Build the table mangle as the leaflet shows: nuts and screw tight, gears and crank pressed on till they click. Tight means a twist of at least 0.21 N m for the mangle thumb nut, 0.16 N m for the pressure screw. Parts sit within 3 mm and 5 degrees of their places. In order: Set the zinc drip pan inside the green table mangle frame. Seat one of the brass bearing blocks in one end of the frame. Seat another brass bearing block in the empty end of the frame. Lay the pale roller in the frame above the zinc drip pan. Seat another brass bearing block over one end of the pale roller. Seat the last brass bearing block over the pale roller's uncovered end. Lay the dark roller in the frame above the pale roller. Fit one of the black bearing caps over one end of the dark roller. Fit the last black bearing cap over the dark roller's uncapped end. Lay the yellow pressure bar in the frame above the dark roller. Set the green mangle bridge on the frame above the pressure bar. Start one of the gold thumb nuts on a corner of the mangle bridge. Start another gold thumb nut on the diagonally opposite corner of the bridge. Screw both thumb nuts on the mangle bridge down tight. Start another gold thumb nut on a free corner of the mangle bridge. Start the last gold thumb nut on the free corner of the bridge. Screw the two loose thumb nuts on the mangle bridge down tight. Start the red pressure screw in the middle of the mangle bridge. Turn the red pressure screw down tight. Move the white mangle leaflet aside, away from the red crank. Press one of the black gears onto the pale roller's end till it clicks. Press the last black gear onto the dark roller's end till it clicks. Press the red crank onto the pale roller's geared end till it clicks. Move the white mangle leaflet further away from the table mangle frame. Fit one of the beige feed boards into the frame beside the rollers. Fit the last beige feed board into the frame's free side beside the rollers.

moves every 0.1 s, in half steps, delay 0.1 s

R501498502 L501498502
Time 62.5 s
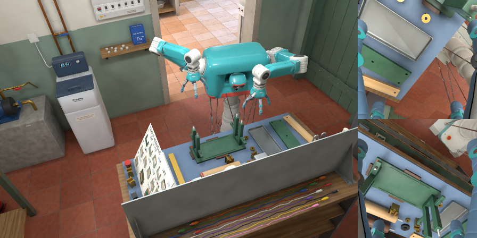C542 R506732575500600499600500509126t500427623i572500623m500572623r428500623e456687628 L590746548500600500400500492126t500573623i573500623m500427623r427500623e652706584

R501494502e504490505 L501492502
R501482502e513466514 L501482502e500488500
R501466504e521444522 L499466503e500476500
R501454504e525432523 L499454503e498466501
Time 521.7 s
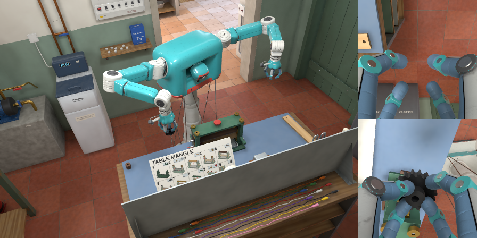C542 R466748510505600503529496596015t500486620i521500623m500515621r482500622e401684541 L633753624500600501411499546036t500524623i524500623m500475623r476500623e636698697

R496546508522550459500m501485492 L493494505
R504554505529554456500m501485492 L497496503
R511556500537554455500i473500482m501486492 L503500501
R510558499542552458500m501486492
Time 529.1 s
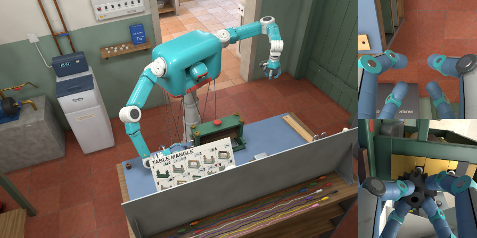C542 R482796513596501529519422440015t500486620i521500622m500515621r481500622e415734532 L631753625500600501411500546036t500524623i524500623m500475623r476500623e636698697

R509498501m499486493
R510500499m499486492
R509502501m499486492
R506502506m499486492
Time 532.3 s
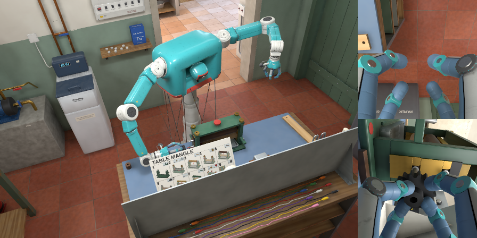C542 R479794514596503527519422441014t500486620i520500622m500514620r480500622e411731533 L631753625500600501411500546036t500524623i524500623m500475623r476500623e636698697

R514498504t499506497i476500485m495487493
R507498502t499506496m495487493r521500490
R501498502498500501500t499506496m495487493
Rt499506497m495487493
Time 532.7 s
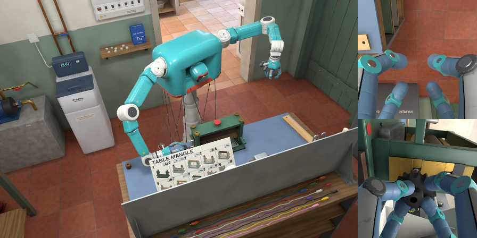C542 R481794514596504528521422441014t500486620i520500622m500514620r480500622e412731533 L632753625500600501411499546036t500524623i524500623m500475623r476500623e636698697

Rt499506497m495487493
R503496501t499506497m495487493
R505496502t499506497i476500486m495487493
R508496506t499506497m495487493
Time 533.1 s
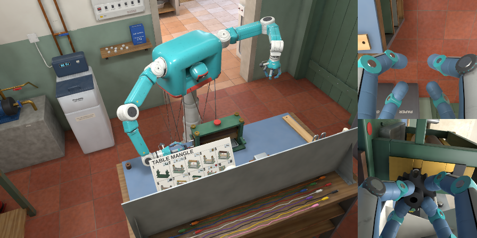C542 R481794514596504528521422441014t500486620i520500622m500514620r480500622e412731533 L632753625500600501411500546036t500524623i524500623m500475623r476500623e636698697

R510496505t499506497m495487493
R515496505t499506497m495487493
R518496509t499506497m495487493
R501496502t499506497m495487493
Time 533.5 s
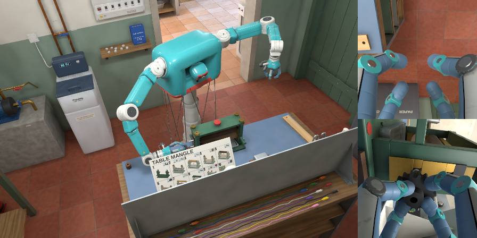C542 R481794515596505528521422441014t500486620i520500622m500515620r480500622e412731532 L631752625500600501411500546036t500524623i524500623m500475623r476500623e636698697

Rt499506497i477500486m494487493
Rt499506496m494487492
Rt499506497m494487493
Rt499506497m494487493
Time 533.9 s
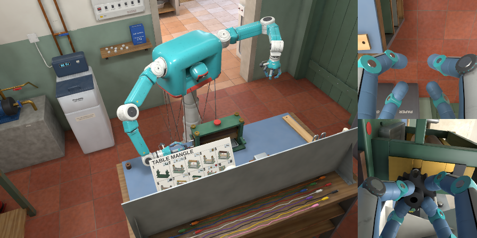C542 R481794515596504528521422441014t500486620i520500622m500514620r480500622e412731533 L631753625500600501411500546036t500524623i524500623m500475623r476500623e636698697

Rt499506497m494487493
R503496503t499506497m494487493
R506498504t499506497i477500487m494487493
R508498506t499506497m494487493
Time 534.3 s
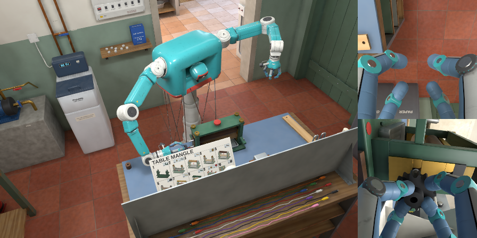C542 R481794515596504528521422441015t500486620i520500622m500515620r480500622e412731533 L631753625500600501411500546036t500524623i524500623m500475623r476500623e636698697

Rt499506497m494487493r521500490
Rt499506497m494487493
Rt499506497m494487493
Rt499506497i478500487m494487493
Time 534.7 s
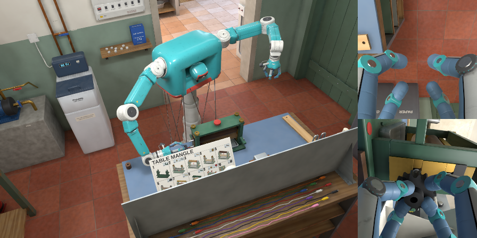C542 R481794515596505528521422441015t500486620i520500622m500515620r480500622e412731533 L631753625500600501411500546036t500524623i524500623m500475623r476500623e636698697

R510496503t499506496m494487492r521500489
R509498501t499506496m494487492
Rt499506497m493487493
R508500504t499506497m493487493
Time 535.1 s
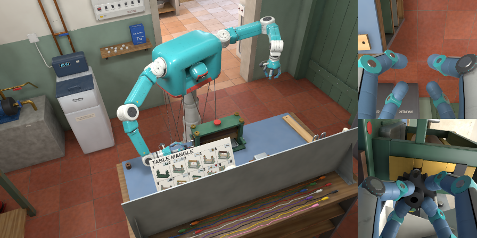C542 R482795514596504528521422441015t500486620i520500622m500515620r480500621e412731533 L631753625500600501411500546036t500524623i524500623m500475623r476500623e636698697

R506500506t499506497m493487493
R507500508t499506497m493487493
R506498511t499506497m493487493
R506496511t499506497m493487493
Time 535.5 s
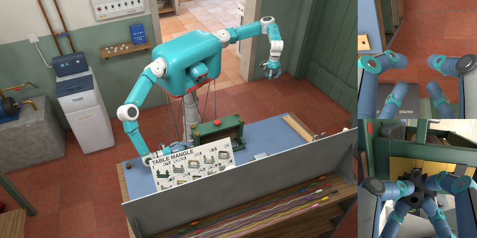C542 R482795515596504528520422441015t500486620i520500622m500515620r480500621e412731533 L631753625500600501411500546036t500524623i524500623m500475623r476500623e636698697

R507494508t499506497m493487493
R508492506t499506497i478500488m493487493r521500490
R508490504t499506497m493487493
R509490501t499506497m493487493
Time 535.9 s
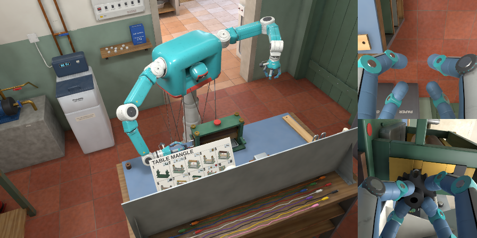C542 R481794515596505528521422441015t500486620i520500622m500515620r480500621e412731533 L631753625500600501411500546036t500524623i524500623m500475623r476500623e636698697

R509492501t499506497m493487493
R508496499t499506497m493487493
R508498499t499506497m493487493
R509498501t499506497m493487493
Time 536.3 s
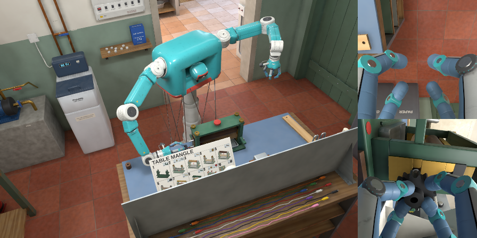C542 R482794514596505528521422441015t500486620i520500622m500515620r480500621e412731533 L631753625500600501411500546036t500524623i524500623m500475623r476500623e636698697

R509500501t499506497m493486493
Rt499506497i479500488m493487493
Rt499506497m493487493
Rt499506497m493486493
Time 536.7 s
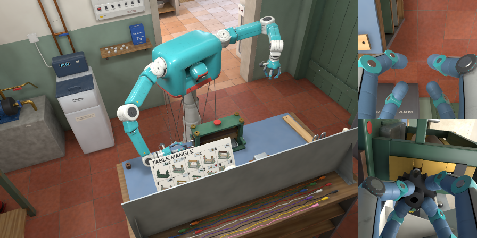C542 R482795514596504528521422441015t500486620i520500622m500515620r481500621e413731532 L631753625500600501411500546036t500524623i524500623m500475623r476500623e636698697

Rt499506497m493486493
Rt499506497m493486493
R509498501t499506497m493486492
R509500501t499506497m493486492
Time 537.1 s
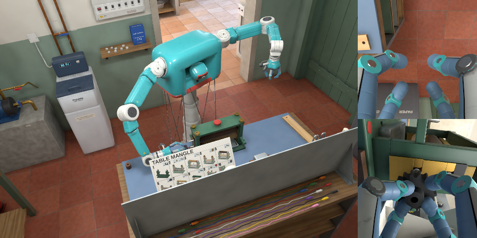C542 R482795514596504528521422441015t500486620i521500622m500515620r481500621e413731533 L631753625500600501411500546036t500524623i524500623m500475623r476500623e636698697

R508502504t499506497m492486492
R507502508t499506497m492486492
R506502511t499506497m492487493
R505498513t499506497m492487493
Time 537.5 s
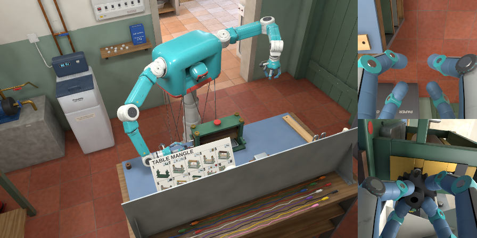C542 R482795514596504528520422441015t500486620i521500622m500515620r481500621e413732533 L631753625500600501411500546036t500524623i524500623m500475623r476500623e636698697

R505492513t499507497m492487493
R506488511t499507497m492487493
R506486506t499506497i479500489m492487493
R507486502t499506497m492487493
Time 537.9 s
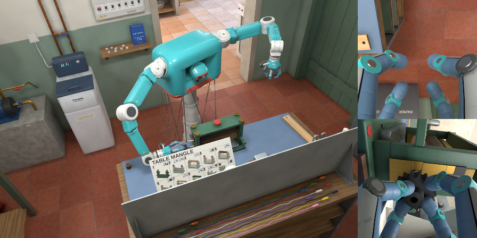C542 R482794516596504528521422441015t500486620i520500622m500515620r480500622e411731533 L631753625500600501411500546036t500524623i524500623m500475623r476500623e636698697

R502490495t499506497m492487493
R502494493t499506496m492487492
R503498490t499506496m492487492
R503500490t499506496m492487492
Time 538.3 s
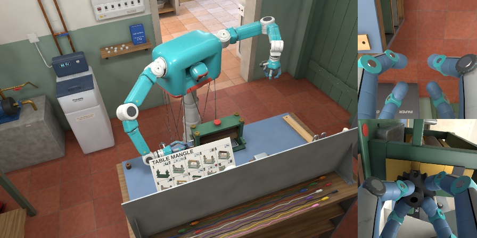C542 R482794515596505529521422441015t500486620i520500622m500515620r480500622e412730533 L631753625500600501411500546036t500524623i524500623m500475623r476500623e636698697

R502504493t499506496m492486492
R501506496t499506497m492486492
R501502496t499506497m492486492
Rt499507497i478500488m492486492r522500488
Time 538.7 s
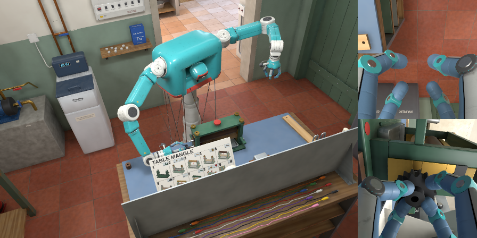C542 R483794515596504529521422441015t500486620i521500622m500515620r481500621e413732532 L631753625500600501411500546036t500524623i524500623m500475623r476500623e636698697

Rt499507497m492486493
Rt499507497m492486493
R503500497t499507496m492486492
R506500498t499507496m492486492
